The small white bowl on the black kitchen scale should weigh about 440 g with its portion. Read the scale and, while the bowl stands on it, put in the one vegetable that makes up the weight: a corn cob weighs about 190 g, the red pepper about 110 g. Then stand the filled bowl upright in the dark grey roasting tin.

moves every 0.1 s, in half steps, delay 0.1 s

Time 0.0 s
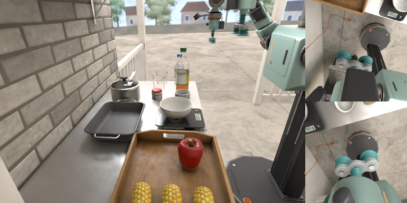C527 R571542493500600500512500599040e621476544 L556519383500600500512500599040e620468416

hold
L499506497502498501500
L497512494505496503500
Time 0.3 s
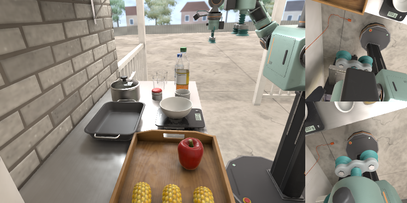C527 R571542493500600500512500599040e621476544 L556520382499600500512500599040e620468416

L493526487513490505500
L488542480520486506500
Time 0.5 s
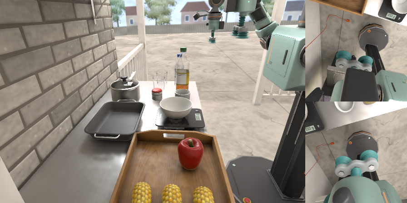C527 R571542493500600500512500599040e621476544 L555522381498600505508495600040e619468413

L484552474523482508500
L483556471525480508500
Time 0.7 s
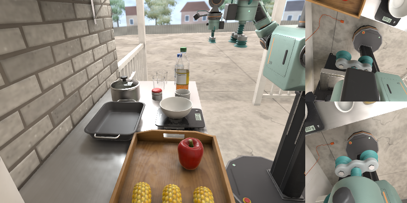C527 R571542493500600500512500599040e621476544 L553528378495599514502487599040e617470409

L485556472526480511500
L487556473526480511500
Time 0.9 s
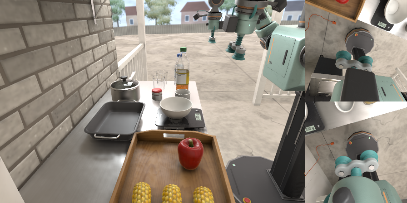C527 R571542493500600500512500599040e621476544 L551535375490597523495476597040e616471403

L484554474526480511500
L484556474527480509500
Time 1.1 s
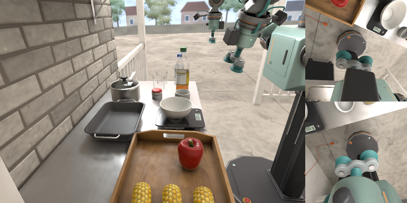C527 R571542493500600500512500599040e621476544 L549541372484593532489466593040e615473396

L485556472527480509500
L483558471527480509500
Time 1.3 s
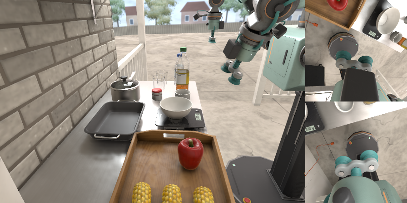C527 R571542493500600500512500599040e621476544 L548547369478589540483456588040e614476389

L485558472524480510500
L485556472524480510500
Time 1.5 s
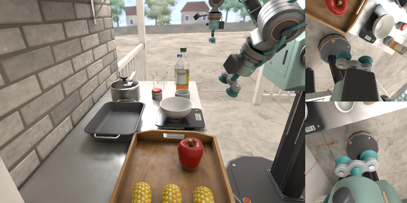C527 R571542493500600500512500599040e621476544 L546554366472584547478447582040e613480382

L484556474527478509500
L484556474527478509500
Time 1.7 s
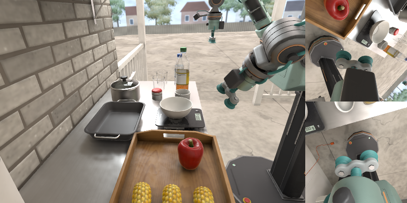C527 R571542493500600500512500599040e621476544 L544560363465578553474438574040e612484374

L484556474526480511500
L485558472526480511500
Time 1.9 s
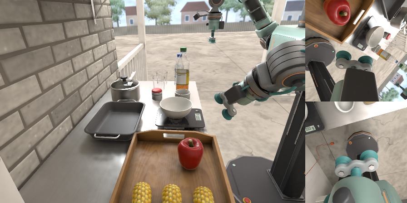C527 R571542493500600500512500599040e621476544 L542567360458571557471430565040e612490367

L485558472527480509500
L485556472527480509500
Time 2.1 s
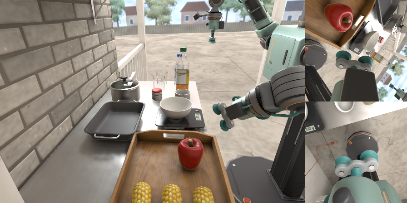C527 R571542493500600500512500599040e621476544 L540573357451563561469423555040e613497359

L484554474525480508500
L486552475522480509500e518566444
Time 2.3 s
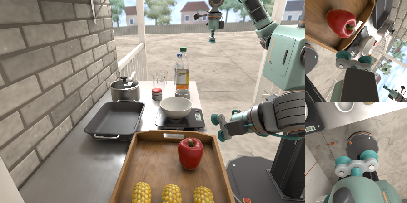C527 R571542493500600500512500599040e621476544 L538579354445555563468417545040e614505352

L490544481519484507500
L493528487513490505500
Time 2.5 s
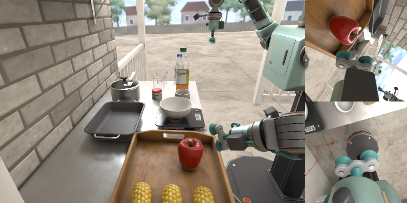C527 R571542493500600500512500599040e621477544 L537585351440548563468412536040e616512347

L497514494507494504500
hold
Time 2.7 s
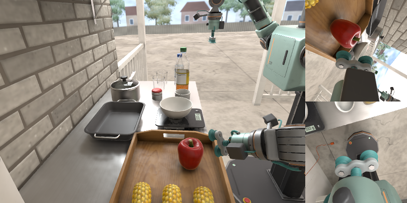C527 R571542493500600501512500599040e621477544 L536586350437546563468411532040e616515345

hold
hold
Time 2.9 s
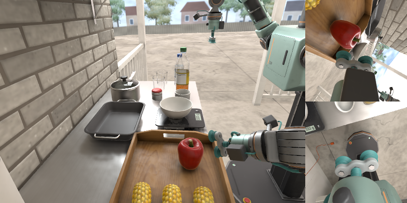C527 R571542493500600500512500599040e621477544 L536586350437545563468411532040e616515345

L500500500500500500460
L495504504
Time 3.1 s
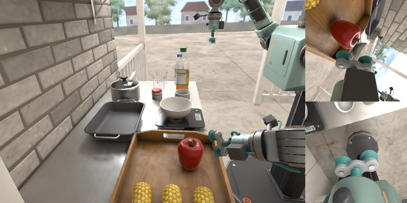C527 R571542493500600500512500599040e621477544 L536586350437545563468411532040e616515345

L490510511
L483518520
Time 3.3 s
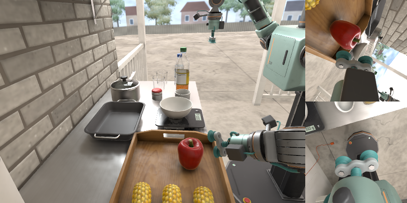C527 R571542493500600501512500599040e621477544 L535588351437545563468411532000e616515345

L475524526
L475524526
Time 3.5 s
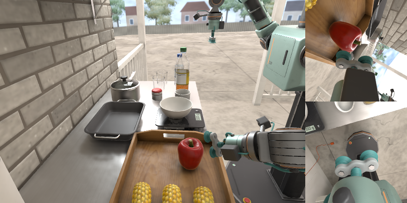C527 R571542493500600501512500599040e621477544 L532590354437545563468411532000e613517346

L476522524
L481518519
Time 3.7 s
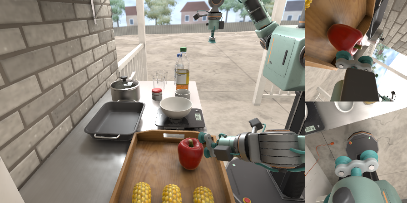C527 R571542493500600501512500599040e621477544 L530593357437545563468411532000e611519347

L487512516
L489506512
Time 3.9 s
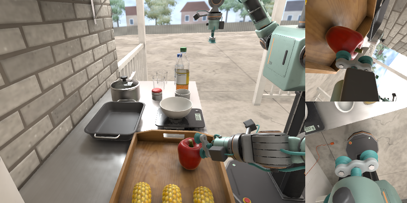C527 R571542493500600501512499599040e621477544 L528594359437545563468411532000e609520347

L491506509
L495502506
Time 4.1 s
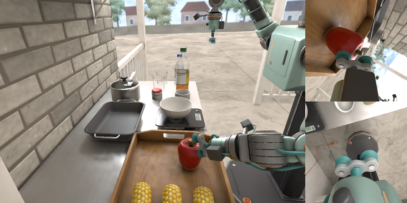C527 R571542493500600501512500599040e621477544 L527595360437545563468411532000e608520348

L498500504
L500484500
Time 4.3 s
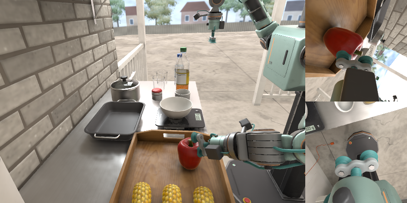C527 R571542493500600501512500599040e621477544 L527595360437546563468411533000e608519348

L504466497
L505444496
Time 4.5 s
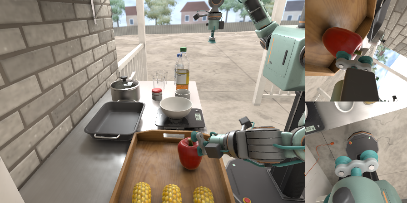C527 R571542493500600501512499599040e621477544 L527591360438547562466412534000e609516349

L506432497
L505446498
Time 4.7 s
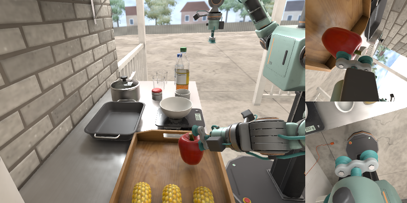C527 R571542493500600501512499599040e621477544 L528584359438548562466412534000e611511350

L502466501
L500484500
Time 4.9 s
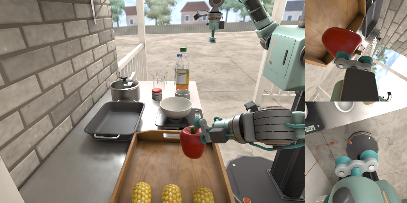C527 R571542493500600500512500599040e621477544 L528580359438548562467412534000e613509350

hold
hold
